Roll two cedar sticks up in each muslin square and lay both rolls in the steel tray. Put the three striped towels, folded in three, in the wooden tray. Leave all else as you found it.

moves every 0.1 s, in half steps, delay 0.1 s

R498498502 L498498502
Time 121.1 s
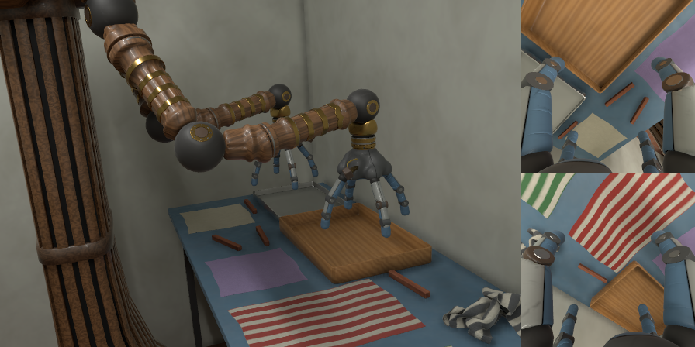C515 R554621571500600500476500597196t500390679i609500679m500609679r391500679e458558530 L509627698500600500524500403195t500610679i610500679m500390679r390500679e419564646

E491498
E468493
E435487
E403480
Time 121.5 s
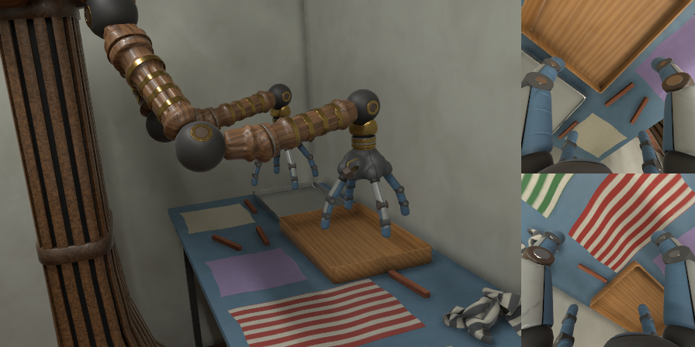C515 R554621571500600500476500597196t500390679i609500679m500609679r391500679e458558530 L509627698500600500524500403195t500610679i610500679m500390679r390500679e419564646

E378475
E366473
E368473
E384476
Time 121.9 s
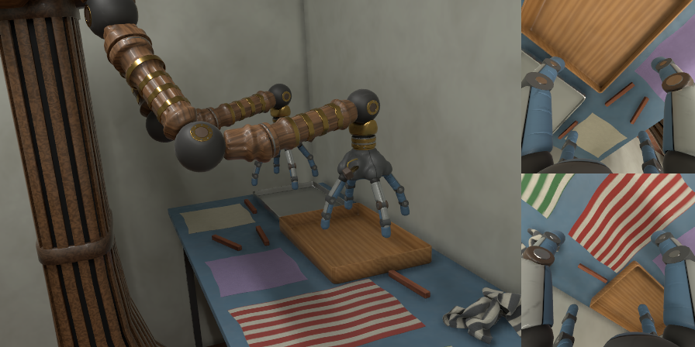C515 R554621571500600500476500597196t500390679i609500679m500609679r391500679e458558530 L509627698500600500524500403195t500610679i610500679m500390679r390500679e419564646

E412482
E447489
hold
hold
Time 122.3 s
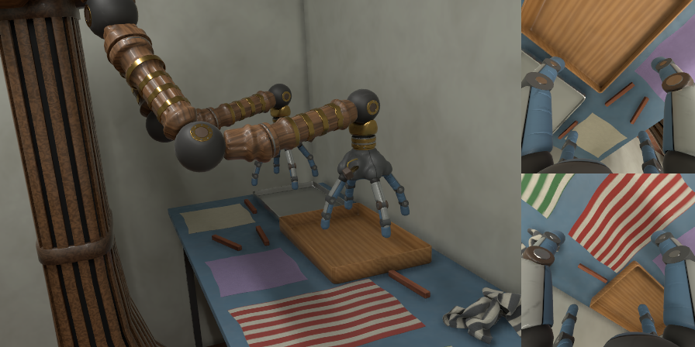C515 R554621571500600500476500597196t500390679i609500679m500609679r391500679e458558530 L509627698500600500524500403195t500610679i610500679m500390679r390500679e419564646

hold
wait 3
E502500
E512500
E531499
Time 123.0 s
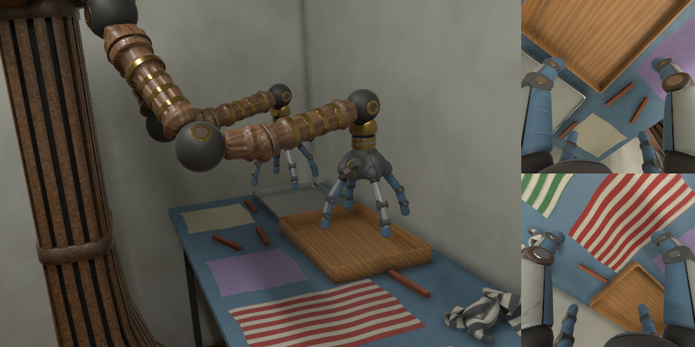C515 R554621571500600500476500597196t500390679i609500679m500609679r391500679e458558530 L509627698500600500524500403195t500610679i610500679m500390679r390500679e419564646

E557498
E584497
E609495
E631494
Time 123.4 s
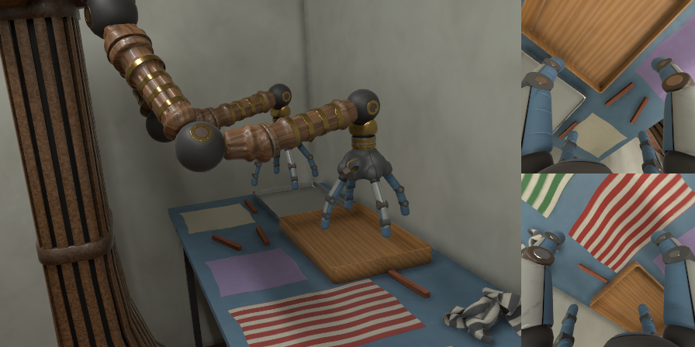C515 R554621571500600500476500597196t500390679i609500679m500609679r391500679e458558530 L509627698500600500524500403195t500610679i610500679m500390679r390500679e419564646

E648494
E660493
E667493
E669493
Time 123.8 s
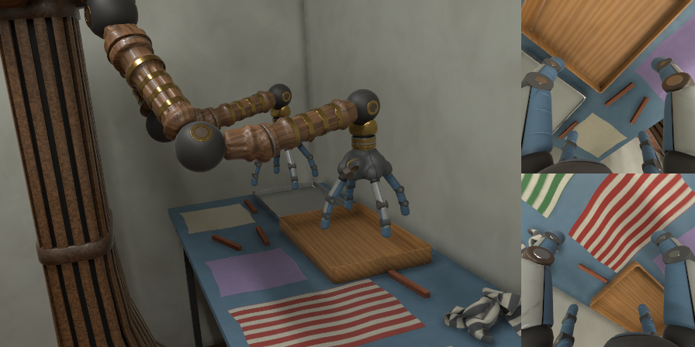C515 R554621571500600500476500597196t500390679i609500679m500609679r391500679e458558530 L509627698500600500524500403195t500610679i610500679m500390679r390500679e419564646

E664493
E654494
E638494
E618495
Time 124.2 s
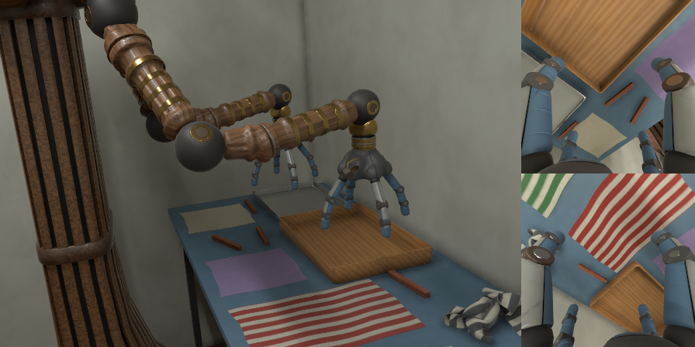C515 R554621571500600500476500597196t500390679i609500679m500609679r391500679e458558530 L509627698500600500524500403195t500610679i610500679m500390679r390500679e419564646

E594496
E567497
E539499
hold
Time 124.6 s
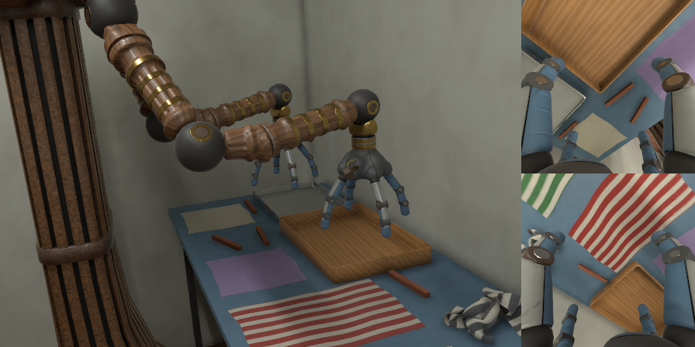C515 R554621571500600500476500597196t500390679i609500679m500609679r391500679e458558530 L509627698500600500524500403195t500610679i610500679m500390679r390500679e419564646

hold
hold
hold
hold
hold
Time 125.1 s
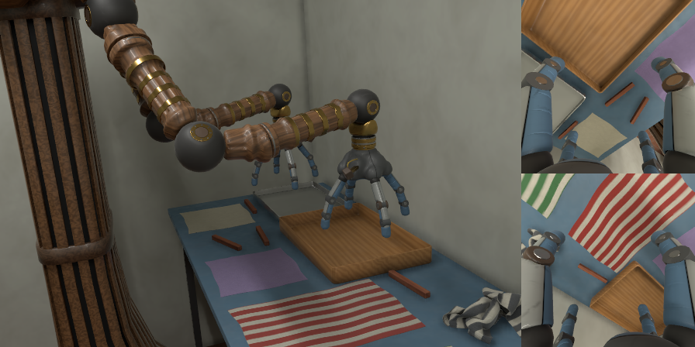C515 R554621571500600500476500597196t500390679i609500679m500609679r391500679e458558530 L509627698500600500524500403195t500610679i610500679m500390679r390500679e419564646

E498500
E483504
E456511
E423520
E393529
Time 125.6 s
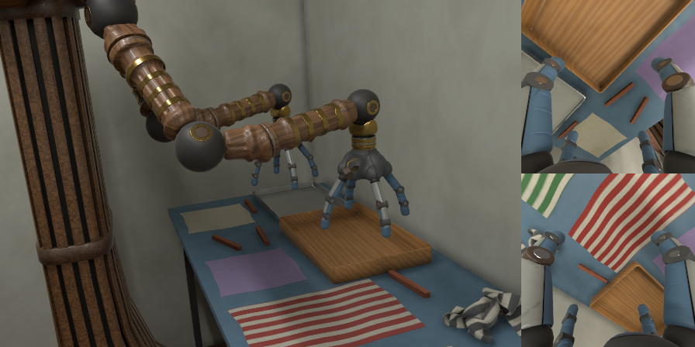C515 R554621571500600500476500597196t500390679i609500679m500609679r391500679e458558530 L509627698500600500524500403195t500610679i610500679m500390679r390500679e419564646

E372534
E363537
E367535
E385531
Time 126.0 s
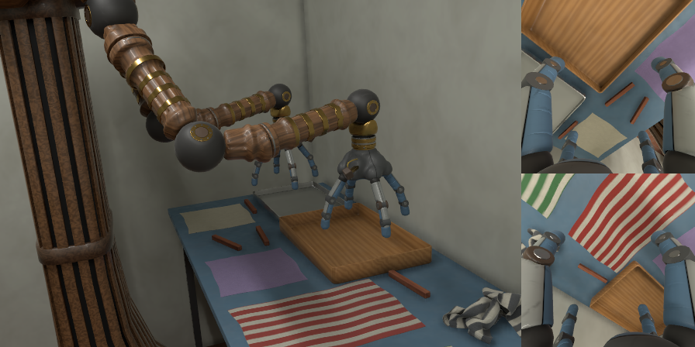C515 R554621571500600500476500597196t500390679i609500679m500609679r391500679e458558530 L509627698500600500524500403195t500610679i610500679m500390679r390500679e419564646

E413523
E448514
hold
hold
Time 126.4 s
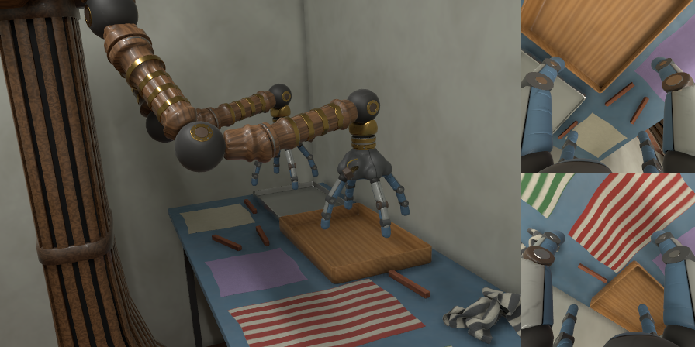C515 R554621571500600500476500597196t500390679i609500679m500609679r391500679e458558530 L509627698500600500524500403195t500610679i610500679m500390679r390500679e419564646

hold
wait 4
Li506500498r494500498
Li516500493r484500493
Li525500487r475500487
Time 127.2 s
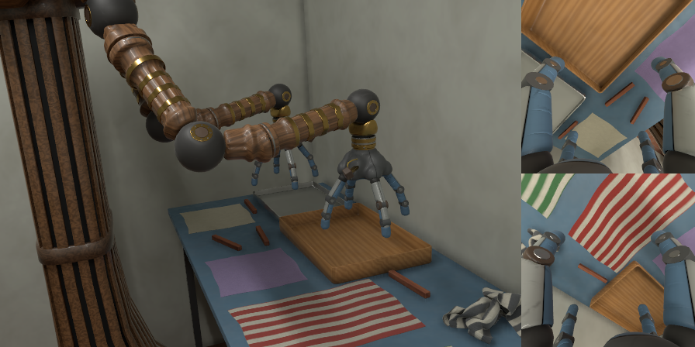C515 R554621571500600500476500597196t500390679i609500679m500609679r391500679e458558530 L509627698500600500524500403195t500610679i613500678m500390679r387500678e419564646

Li527500483r473500483
Li519500487r481500487
Li511500491r489500491
Li505500496r495500496
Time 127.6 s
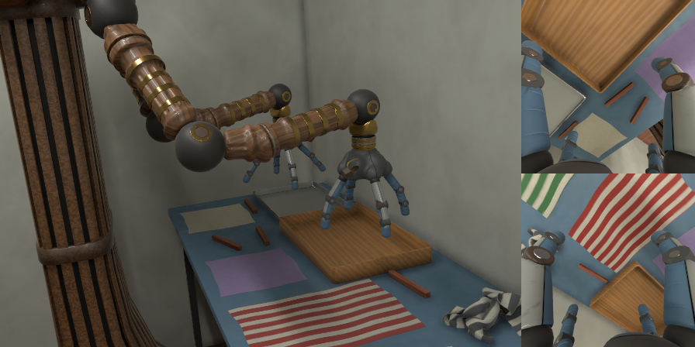C515 R554621571500600500476500597196t500390679i609500679m500609679r391500679e458558530 L509627698500600500524500403195t500610679i645500659m500390679r355500659e419564646

hold
Li504500497r496500497
Ri506500498r494500498 Li502500498r498500498
Ri516500493r484500493
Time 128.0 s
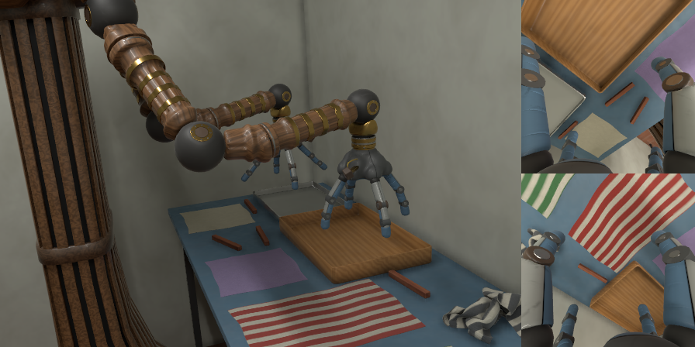C515 R554621571500600500476500597196t500390679i611500679m500609679r389500679e458558530 L509627698500600500524500403195t500610679i646500658m500390679r354500658e419564646

Ri524500488r476500488
Ri528500483r472500483
Ri519500487r481500487
Ri511500491r489500491
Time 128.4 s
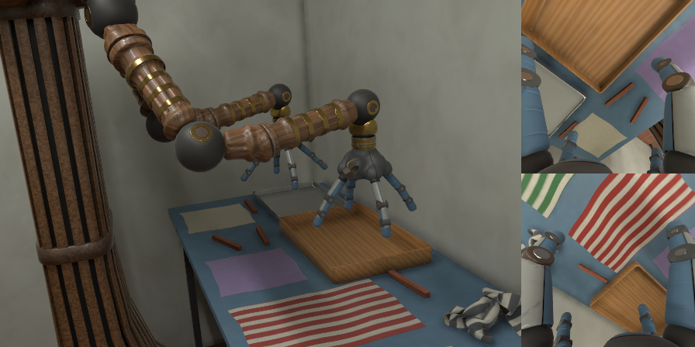C515 R554621571500600500476500597196t500390679i639500664m500609679r361500664e458558530 L509627698500600500524500403195t500610679i646500658m500390679r354500658e419564646

hold
Ri504500496r496500496
Ri504500496r496500496 L498500501
R496506501i505500496r495500496e504506501 L498508501e504508501
R496520501e504522501 L496522501e504522501
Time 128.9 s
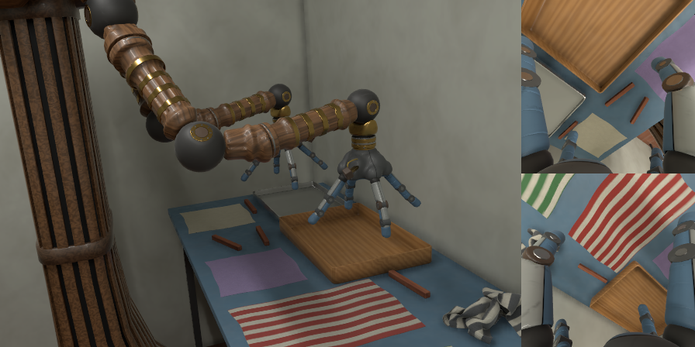C515 R554622570500600500476500597196t500390679i643500660m500609679r357500660e458559530 L509628698500600500524500403195t500610679i646500658m500390679r354500658e419564646

R498534501i503500497r497500497e505536503 L496536501e504534501
R500544502e503540505 L498546501e503540503
R498548501e503540505 L498548501e503540503
R498540501e503538503 L498542501e504538501
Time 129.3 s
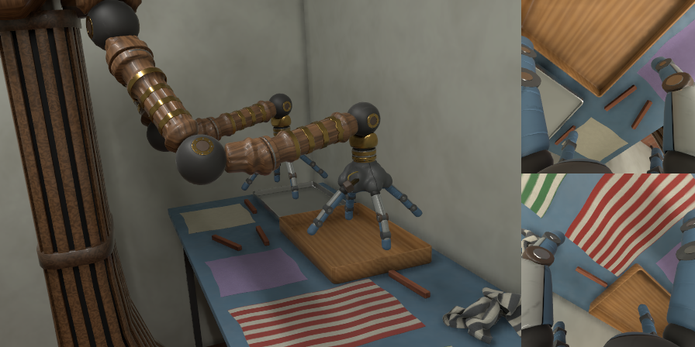C515 R554633570500600500476500597196t500390679i646500657m500609679r354500657e458568531 L509639698500600500524500403195t500610679i646500658m500390679r354500658e418573646

R498534501e504536501 L498534501e504538501
R496534501e504536501 L498534501e504538501
R496536501e504538501 L498536501e504536501
R498536501e504538501 L498538501e504536501
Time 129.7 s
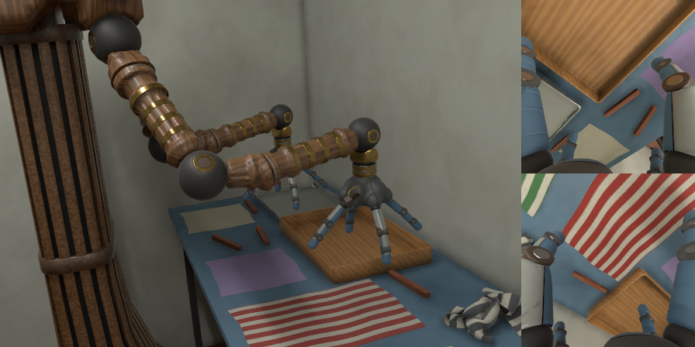C515 R554641570500600500476500597196t500390679i646500657m500609679r354500657e458577531 L509646698500600500524500403195t500610679i646500658m500390679r354500658e418582646

R498532501e506536501 L498534501e506536500
R498522501e507534498 L498524501e507534498
R498508501 L498510501
hold
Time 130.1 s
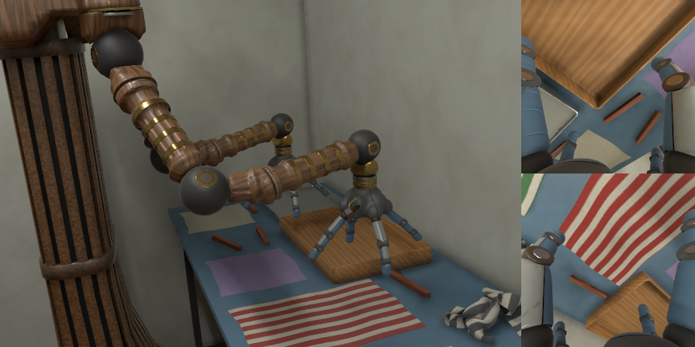C515 R554646570500600500476500597196t500390679i646500657m500609679r354500657e458584530 L509652698500600500524500403195t500610679i646500658m500390679r354500658e419589646

hold
hold
hold
R501500504500504500500t500503500m500498500 L492498515
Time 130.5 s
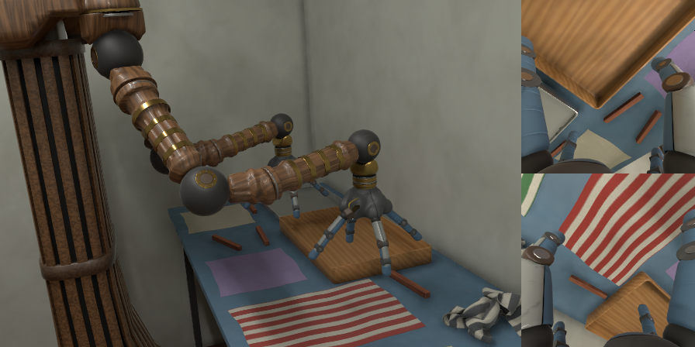C515 R554646570500600500476500597196t500390679i646500657m500609679r354500657e458583530 L509652698500600500524500403195t500610679i646500658m500390679r354500658e419589646

R505500505500510500500t500509500m500492500 L485498529
R508498508500516500500t500512500m500488500 L479500544
R512498511500520500500t500510500m500489500 L474498553
R514500512498520500500t500507500m500489500 L471498557
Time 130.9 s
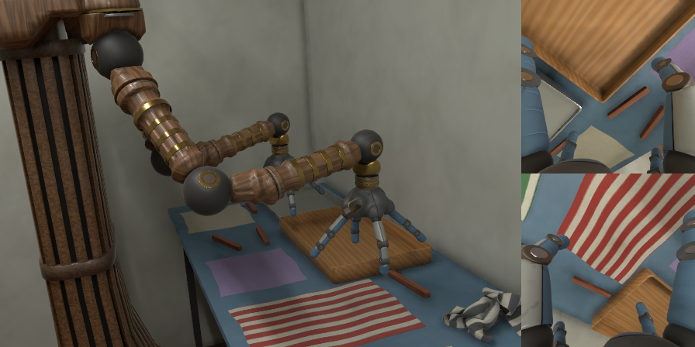C515 R557646572499600500487500599175t500403679i646500657m500597679r354500657e460584533 L505652707500600500524500403195t500610679i646500658m500390679r354500658e419591649

R512500511499520498500t500505500m500489500 L471498559
R512500511500520498500t500505500m500489500 L471498559
R514498510500520500500t500506500m500489500 L471498559
R514500512500520500500t500507500m500489500 L471498559
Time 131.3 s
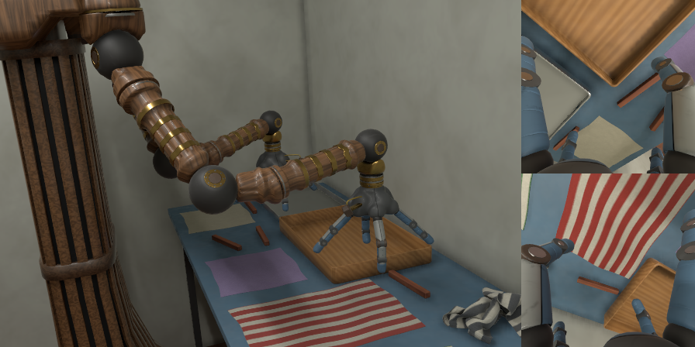C515 R560646574500600500503500600154t500410679i646500657m500584679r354500657e463584536 L499651720500600500524500403195t500610679i646500658m500390679r354500658e419595654

R514500512500522498500t500508500m500489500 L473498559
R512498511500522498500t500508500m500489500 L473498559
R512498511498520500500t500508500m500489500 L471498559e515508522
R512500509498520500500t500508500m500488500 L471498559e529490507
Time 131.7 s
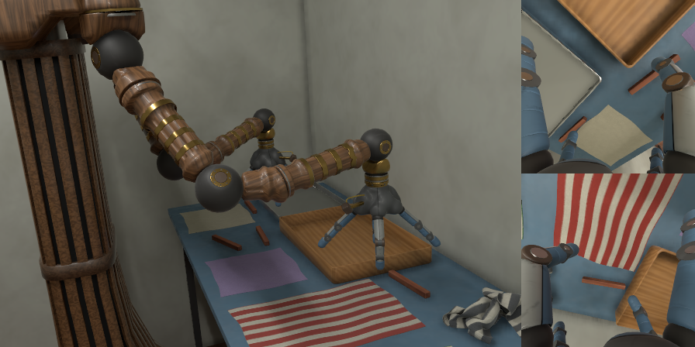C515 R564647576500600500520500598130t500421679i646500657m500570679r354500657e466585540 L493651733500600500524500403195t500610679i646500658m500390679r354500658e421597659

R514500510500520500500t500508500m500488500 L471498559e533486506
R514500510500520498500t500508500m500488500 L471498557e522498520
R512500509500520498500t500510500m500487500 L472498557e518506527
R512498511500520500500t500511500m500487500 L471498559e533490518
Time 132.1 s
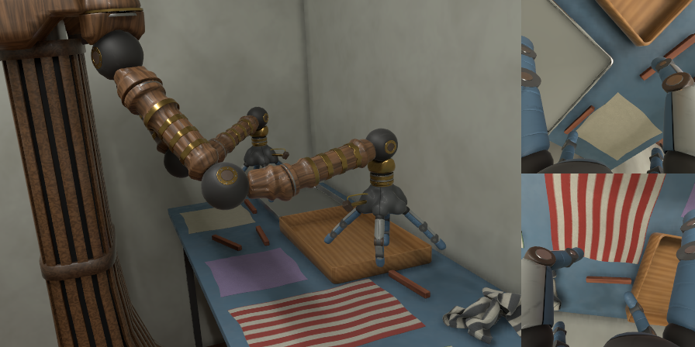C515 R567647578500600500536500593104t500432679i646500657m500555679r354500657e469585543 L487651746500600500524500403195t500610679i646500658m500390679r354500658e426596663

R512500509500522500500t500512500m500487500 L471498561e537486517
R512502509498522500500t500512500m500487500 L473498557e526498527
R510504509498520500500t500513500m500487500 L473500559
R512502509500520498500t500513499m500487499 L473502559
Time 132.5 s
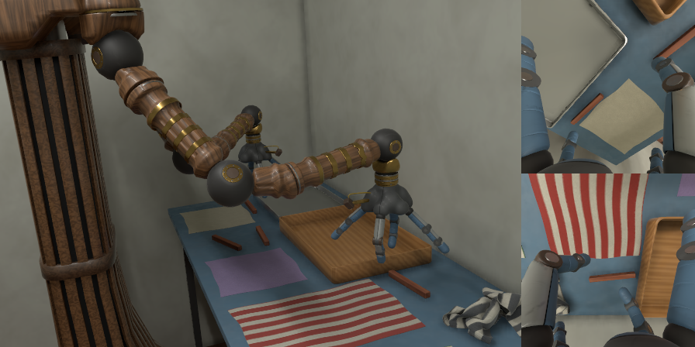C515 R571648580499600500551501586072t500448679i646500657m500539680r354500657e472585546 L481651759500600500524500403195t500610679i646500658m500390679r354500658e432596669

R512504509500520498500t500513499m500493499 L474506555
R512506509500520500500t500513500m500494500 L479506544
R514506510500520500500t500511500m500497500 L486506534
R516508510499520498500t500505500m500499499 L489508528
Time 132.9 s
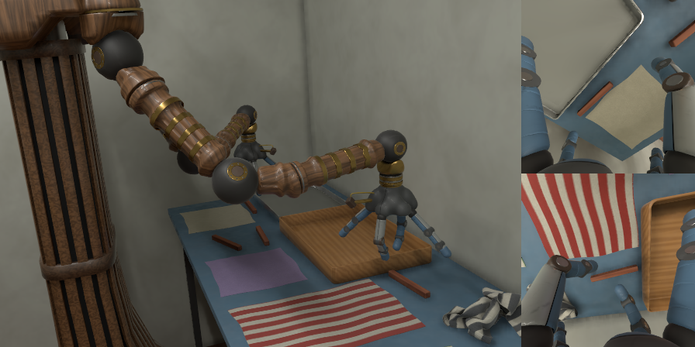C515 R574650582499600500564500577047t500464679i646500657m500531679r354500657e475584550 L477652769500600500524500403195t500610679i646500658m500390679r354500658e434598676

R516510510499522498500t500504498i497500502m500491496r503500502 L489510526
R514512510500522500500t500502500i500500501m500499500r500500501 L489512526
R514512510500520500500t500501500m500499500 L489512528
R515512508500520498500t500507497i497500503m500492496r503500503 L489512528
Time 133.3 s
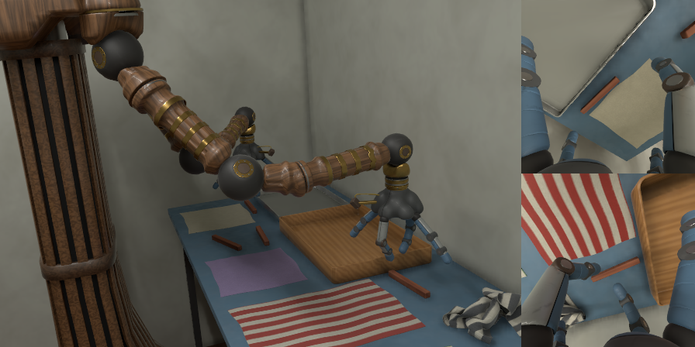C515 R578653584499600500576501565040t500468678i645500658m500527678r355500658e478584554 L475655775500600500524500403195t500610679i646500658m500390679r354500658e435599680

R515514508500520498500t500501500i501500500m500503501r499500500e517490515 L491512529
R515514508499520498500t500501500i501500500m500499500r499500500 L491512529
R514514510499522498500t500504499i496500503m500494498r504500503 L491514527
R512514509500522500500t500510496i492500506m500485493r508500507 L491514527
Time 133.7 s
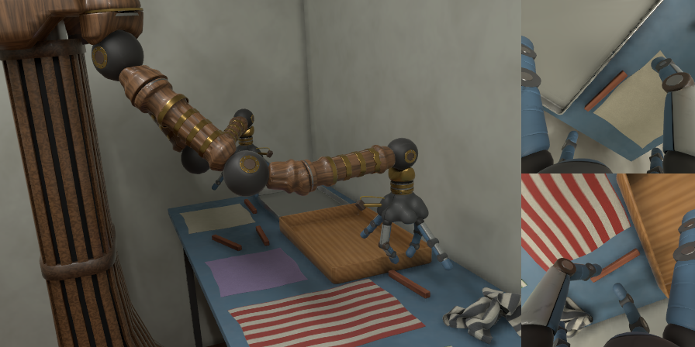C515 R583658586500600500587500549028t500473676i640500662m500521675r359500662e481582558 L474658781500600500524500403195t500610679i646500658m500390679r354500658e436600685

R513514507500520500500t500498502i502500498m500506503r498500498 L489512526
R511510507500516498500t500495503r491500492 L490510522500502498500
R505506505500510498500i512500490m500512505r492500493 L494506517
R501502502i508500493 L496502509500500500500
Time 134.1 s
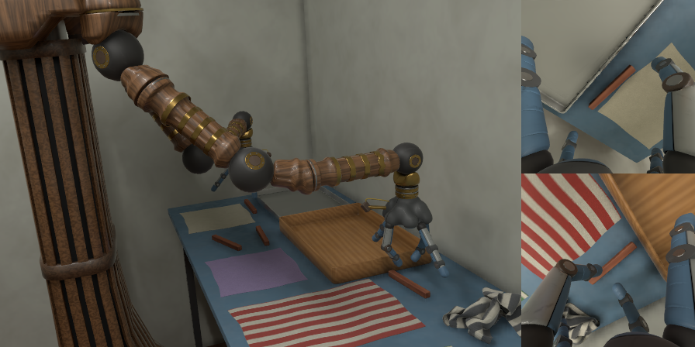C515 R585660587500600500592500540038t500471678i644500660m500529679r356500659e483582561 L473660786500600500523500403195t500610679i646500658m500390679r354500658e436601689

R500498502498502500500i505500496
R498496501i501500499 L498500500
Rr499500499
hold
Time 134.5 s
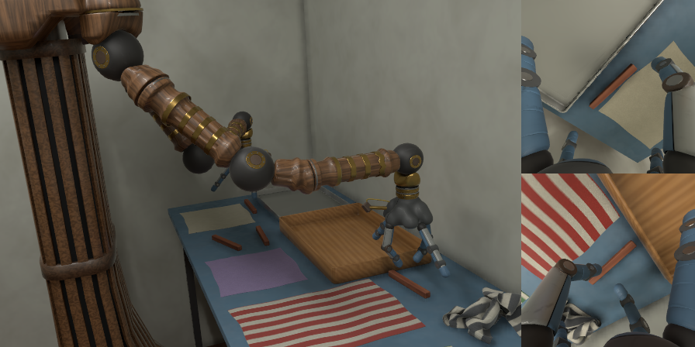C515 R585660587500600499592500539040t500470679i646500658m500529679r355500659e484581561 L473660786500600500523500403195t500610679i646500658m500390679r354500658e436601689

hold
R496496501 L496500501
R495494503 L495498503
R495496503
L498500501
hold
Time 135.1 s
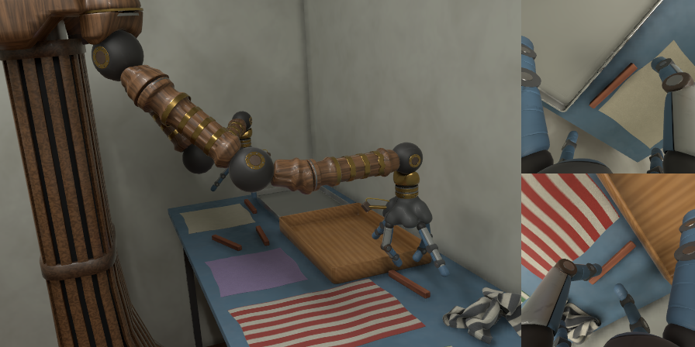C515 R585660587500600499592500539040t500470679i646500658m500529679r355500659e483582561 L472660786500600500523500403195t500610679i646500658m500390679r354500658e436601689

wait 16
R498502501t500501500m500498499r499500499 L498504500t500497500m500502500
R498508501502500500500t500504498i498500502m500493497r501500500 L496512499t500494502i498500502m500509503r502500502
R500516502504500501500t500501500i499500500m500498499r499500499 L497518497t500498500i500500499m500502500r500500499
R501520502t500504499i498500502m500494498r499500499 L497522495t500497501i499500501m500506502r501500501
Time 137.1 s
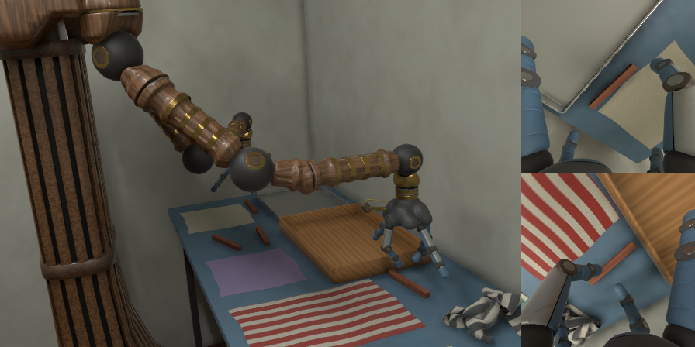C515 R585662587499600501592500539033t500473678i645500658m500525677r359500662e484582562 L472663785500600500523500403190t500605680i645500659m500395680r355500659e435602689

R500522500502500500500t500507497i495500505m500490496r502500501 L497524495t500490502i495500504m500515503r505500504
R500522500504500501500t500499501i503500497m500503502r496500496 L497526497t500499500i501500500m500501500r499500500
R500522502r495500496 L497526497t500495501i497500503m500507501r503500503
R500522502r496500496 L497524497t500506498i503500497m500490497r497500497
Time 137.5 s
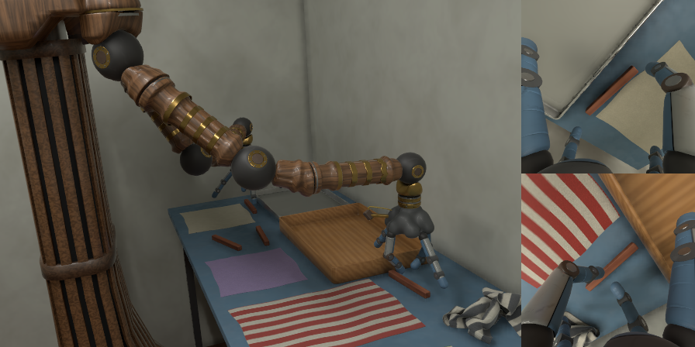C515 R586667587498600503592501539028t500475677i643500660m500523677r361500664e485581565 L472668785500600500523500403179t500601681i644500660m500402682r356500660e433603688

R500522502r495500496 L496524499m500492497
R500522502502500499500r496500496 L498526500
R498522501 L498526500i503500497r497500497
R496522501 L498524501i503500497r497500497
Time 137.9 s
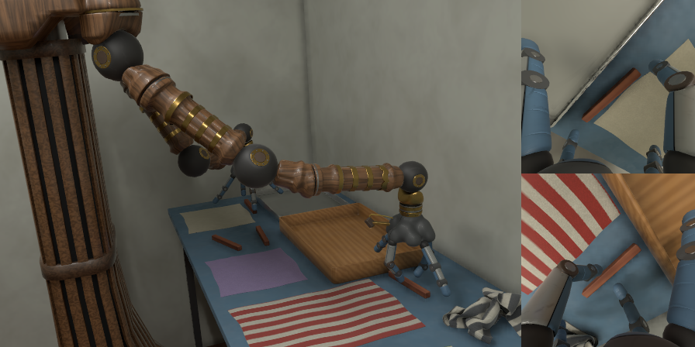C515 R586673587498600504592500539036t500472679i646500658m500528679r355500658e486581567 L472674784500600500523500403191t500605679i641500662m500395679r359500662e431604688

R498518501498500500500 L498518501i503500497r497500497
R498512501 L498512501i503500497r497500497
R498502501 L498506500i503500497r497500497
Li503500497r497500497
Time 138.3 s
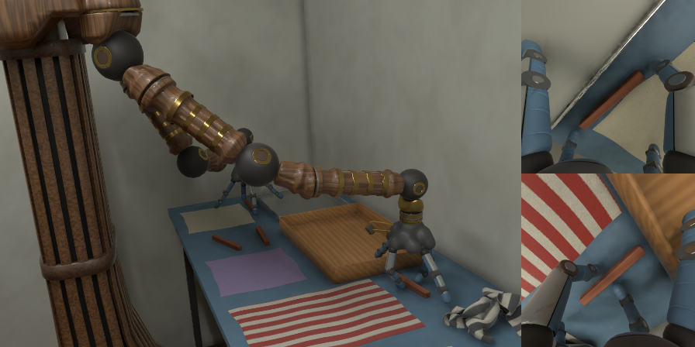C515 R586677587498600504592500539036t500472679i646500658m500527679r354500657e487581569 L472677784500600500523500403192t500606679i639500664m500394679r361500664e431604688

R496498501 L498500501
hold
Rt500503500m500497500 Lt500497500i509500492m500503500r491500492
Rt500505500m500495500 Lt500495500i509500492m500505500r491500492
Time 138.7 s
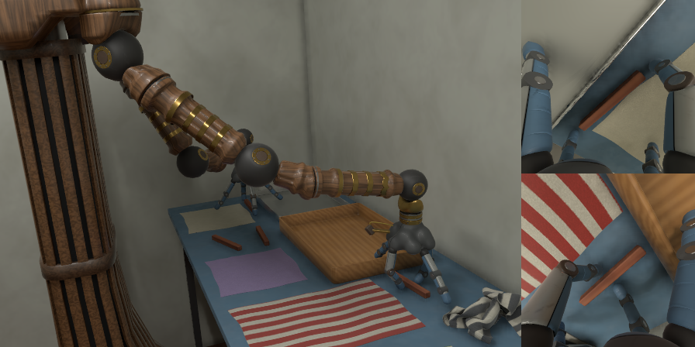C515 R586677587498600504592500539035t500473679i646500658m500527679r354500657e487581569 L472678784500600500523500403190t500605679i638500665m500395679r362500665e431604688

Rt500505500m500495500 Lm500505500
Rt500505500m500495500 Lt500497500m500505500
Rt500505500m500495500 Lt500498500m500505500
Rt500505500m500495500 Lt500498500m500505500
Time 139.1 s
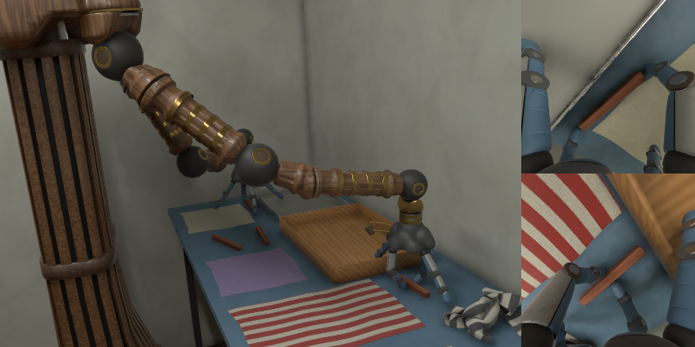C515 R586677587498600504592500539022t500480679i646500658m500521679r354500657e487581569 L472678784500600500523500403177t500599679i641500662m500402679r359500662e431604688

Rt500505500m500495500 Lt500497500m500505500
Rt500505500m500495500 Lt500497500m500505500
Rt500501499m500499499 Lt500497500m500505500
Rt500504497i498500502m500493496r502500502 Lt500497500m500505500
